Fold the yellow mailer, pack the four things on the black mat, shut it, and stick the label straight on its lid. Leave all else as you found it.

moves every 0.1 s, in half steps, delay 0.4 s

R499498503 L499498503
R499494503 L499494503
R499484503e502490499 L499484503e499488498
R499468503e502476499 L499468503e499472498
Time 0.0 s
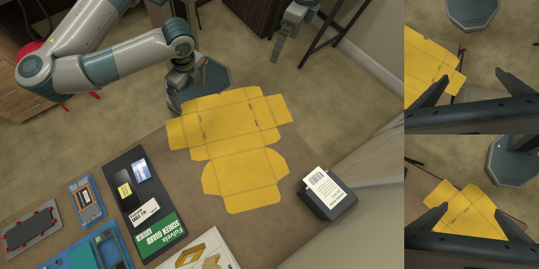C568 R478651344500600500560500580128e396590323 L562634382500600500560500580128e609572453

R499450503e502462499 L499450503e499456498
R499438503e504452498 L499438503e499446498
R499442503e502454499 L499442503e499450498
R499446503e502454499 L499446503e499452498
R499450503e502458499 L499450503e500454496
R501450502e502456499 L499452503e499454498
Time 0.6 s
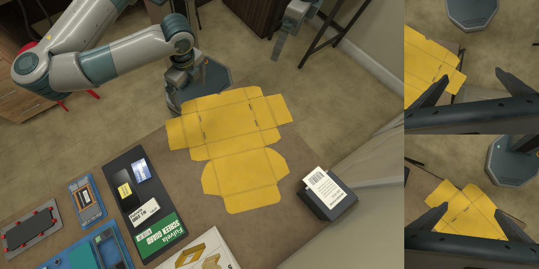C568 R478647344500600500560500580128e396586323 L562630382500600500560500580128e609568453

R499448503e502454499 L499448503e500450496
R499448503e502452499 L499448503e501450497
R499446503e502452499 L499446503e501448497
R499446503e502452499 L499446503e501450497
R499446503e502452499 L500448504e501450497
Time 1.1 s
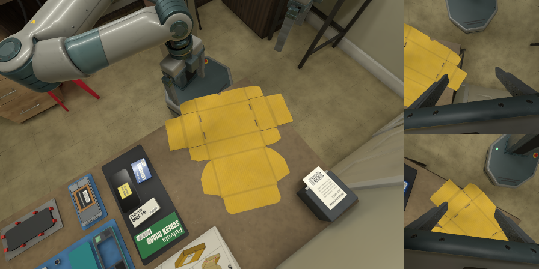C568 R478637344500600500560500580128e396577323 L562619382500600500560500580128e609558453

R500448504e502452499 L500448504e499452498
R500448504e502452499 L500448504e499452498
R500448504e502452499 L499448503e499452498
R499454503e500452500 L499454503e499456498
R499468503e500464500 L499468503e499468498
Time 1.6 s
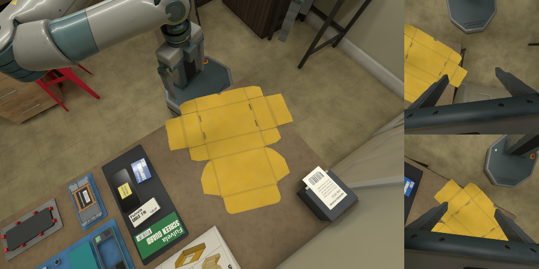C568 R478627344500600500560500580128e396567323 L562609382500600500560500580128e609548453

Re498482501
hold
hold
hold
hold
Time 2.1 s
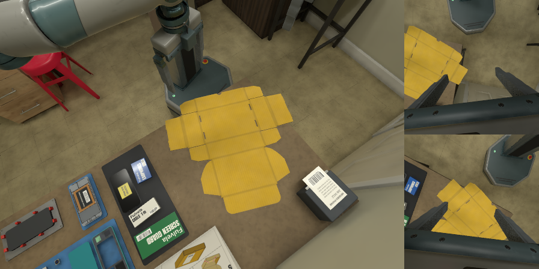C568 R478618344500600500560500580128e396557323 L562600382500600500560500580128e609539453

hold
B499497497
B497488489
B493476478
B489464467
B486454458
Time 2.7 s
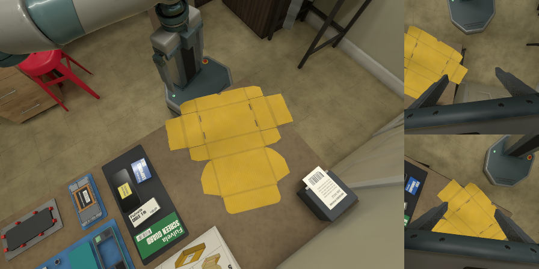C568 R478617344500600500560500580128e396556323 L562600382500600500560500580128e609538453

B484447451
B482443447
B482442446
B482444448
B484449452
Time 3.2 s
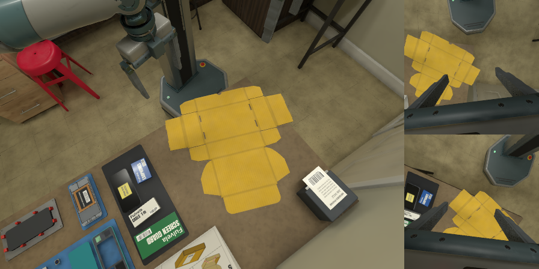C568 R456617336500600500566500575128e371555322 L543600366500600500566500575128e595538432

B486456459
B490466468
B493477479
B497490490
hold
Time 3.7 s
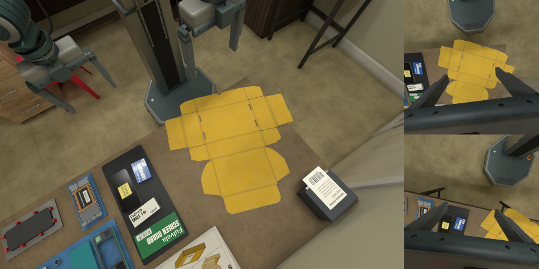C568 R404617324500600501579499561128e320556326 L495600338500600500579499561128e560538393

hold
hold
hold
hold
hold
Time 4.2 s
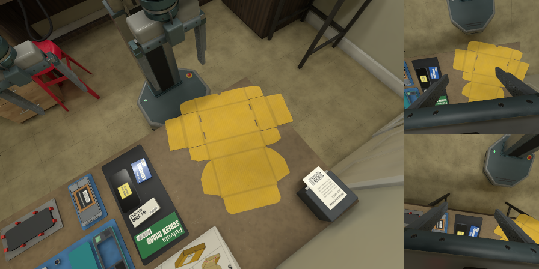C568 R385617322501600500583499556128e302557329 L477600330500600500583499556128e546538381

hold
hold
hold
hold
hold
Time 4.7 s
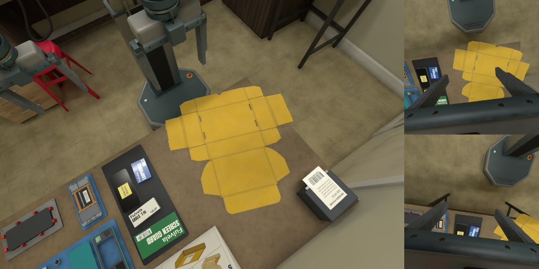C568 R385617322500600500583500556128e301555330 L477600330500600500583500556128e545538381

hold
hold
L497500506500498504500
L489504509502496508500e504506503
L477508513505492513500e504506503
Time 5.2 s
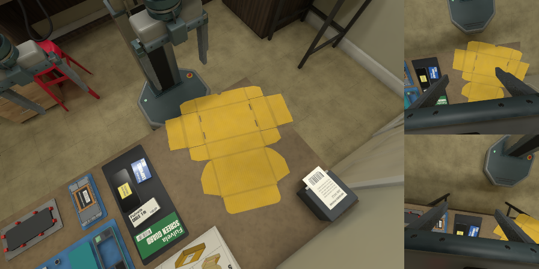C568 R386617322500600500583500556128e302556330 L478600330500600500583500556128e546538381

L467510514509490520500e504508503
L455510518510486526500e507512505
L445510521511482533500e511516508
L436506521514478538500e511524508
L429502521517474543500e514526508
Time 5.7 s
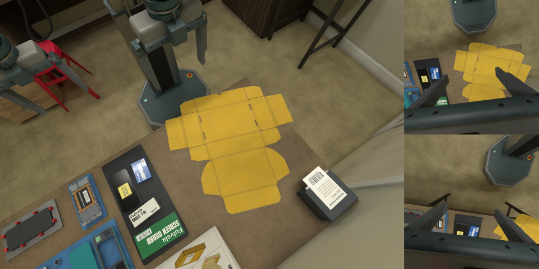C568 R386617322500600500583500556128e302556330 L476600331497600501582502557128e546538381

L421496518520468548500e515528510
L415488515525462553500e516526512
L412478510527456558500e517530514
L412464498531450560500e522536520
L415454487536444565500e523540521
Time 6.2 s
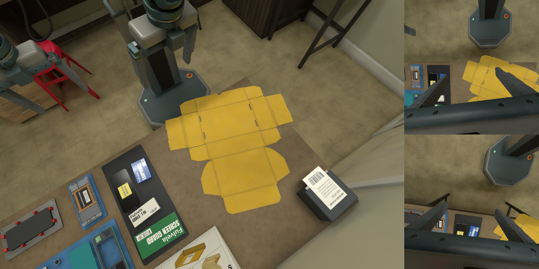C568 R386617322500600500583500556128e302556330 L466602334475597508573513567128e548541383

L423444472539438567500e524540523
L434436454543434570500e522544522
L451428431548428570500e523544526
L471428411553422571500e524544528
L499432391558416571500e523548529
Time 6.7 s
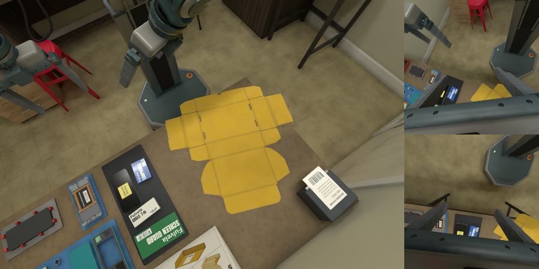C568 R386617322500600500583500556128e302556330 L449598335439578511542521588128e552546386

L530442372562412571500e525548532
L561458359566408571500e523552533
L594482348571404570500e524550535
L627512345574400569500e522552536
L658542348578398567500e523548538
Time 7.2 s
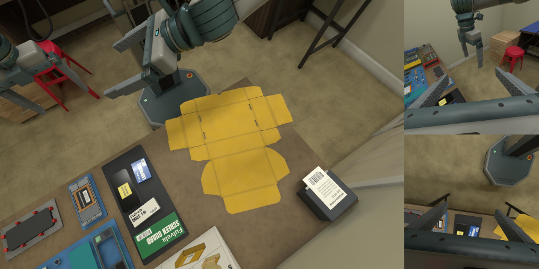C568 R386617322500600500583500556128e302556330 L439587324411545496496501600128e556553391

L687576362582396566500
L712608383587394566500
L727634411590394567500
L736650443590394567500e524520539
L735656478590396567500e524510535
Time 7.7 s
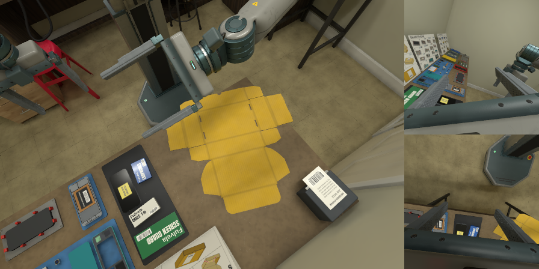C568 R386617322500600500583500556128e302556330 L456583292417514446450440563128e561562398

L730654510585396567500e526498534
L716644539581398567500e525490532
L700630561575400566500e524480528
L683612579568400565500e523474526
L665596592563402564500e523468526
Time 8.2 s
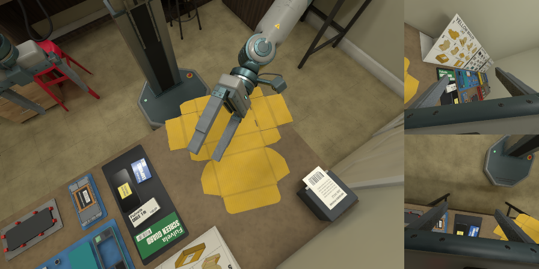C568 R386617322500600500583500556128e302556330 L499607274460529413471406482128e566567406

L646580602556404560500e522464522
L628566608552406556500e520460519
L611552610547410552500e519464522
L595544610543414549500e516464516
L578534608539418545500e515468519
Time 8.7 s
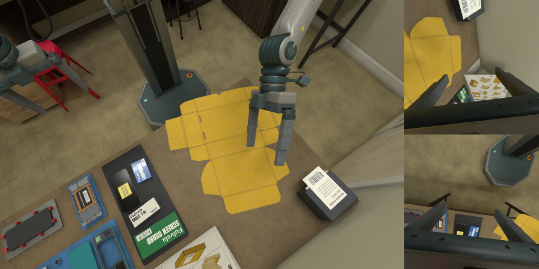C568 R386617322500600500583500556128e302556330 L537633285496562422541430442128e571564412

L565528606536424540500e513468516
L552520599533430534500e511474517
L541512591531436531500e509474513
L532508583528442526500e507478508
L523504574524450523500e506482506
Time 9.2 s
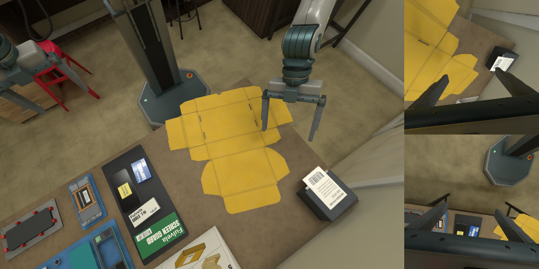C568 R386617322500600500583500556128e302555330 L559644305509585448589470466128e576558418

L517504564521458518500e505486509
L513502552518466515500e503490505
L510500543513474511500e503492505
L506498531509480509500
hold
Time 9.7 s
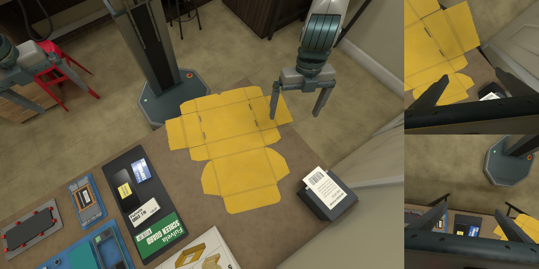C568 R386617322500600500583500556128e302556330 L567647323508595470600493505128e578553421

hold
hold
hold
L499498503
hold
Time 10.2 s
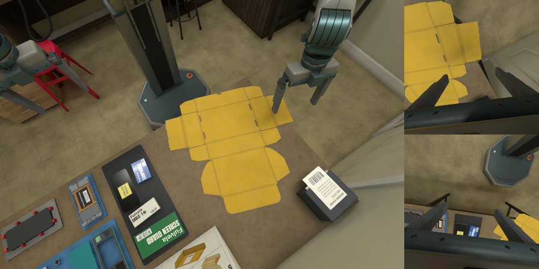C568 R386617322500600500583500556128e302556330 L569648330505598479597500523128e579551423

L500498504
L499496507
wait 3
L501498502
hold
hold
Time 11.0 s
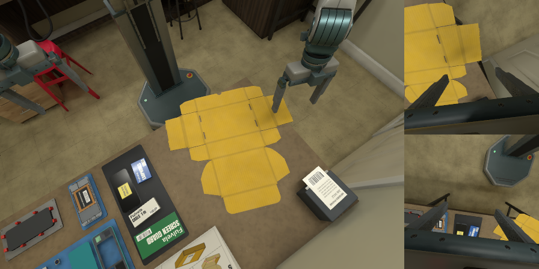C568 R386617322500600500583500556128e302556330 L569648331505598480597500524128e579550423

hold
R503500505502502499500
R509500511503504496500
R517504518508508493500
R525506525511512491500
R536508533517518489500e505516493
R546508541522524486500
R554506548527528483500
R563502556532534480500e511520494
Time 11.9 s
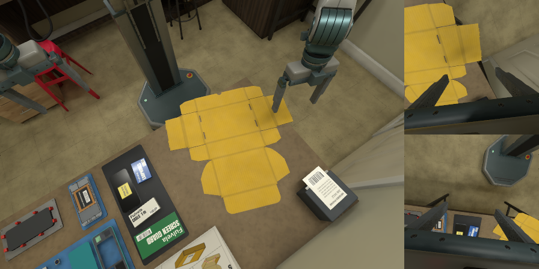C568 R387617323501600502584498554128e302556330 L569648331505598480597500524128e579550423

R573498562539540479500e512522493
R583494568545546478500e514522492
R592486571552550478500e516528491
R599476571557556480500e518530490
R605466570566560482500e517528489
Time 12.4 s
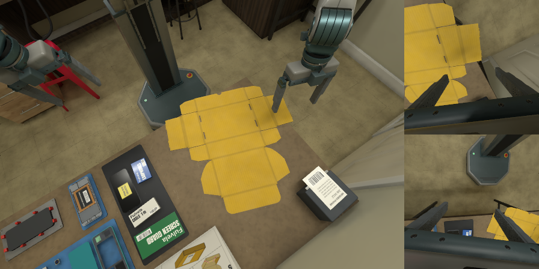C568 R396619331512598516590483539128e303559329 L569648331505598480597500524128e579551423

R612456566572566485500e523534487
R617444559581570489500e526534485
R620434548588572495500e524534485
R621426533598574499500e528534485
R623420516604576502500e528532485
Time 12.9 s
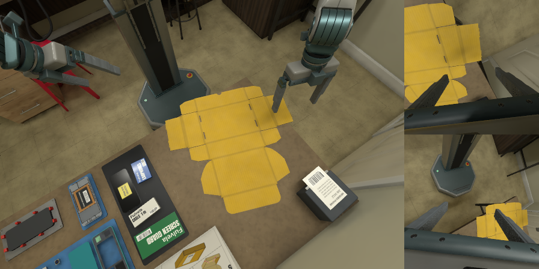C568 R413617344534585539593464497128e306564327 L569648331505598480597500524128e579550423

R624418498611576507500e528536485
R622420476617576513500e532534483
R619428455624576518500e534538483
R615440432631576521500e537538484
R611454411635574526500e539538483
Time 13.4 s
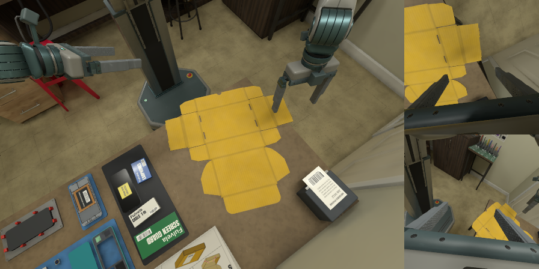C568 R436605353561554558575482437128e311570324 L569648331505598480597500524128e579550423

R606470394640572526500e542536481
R601486378643570526500
R597502369643568526500
R591514363643568524500
R585524364642566522500
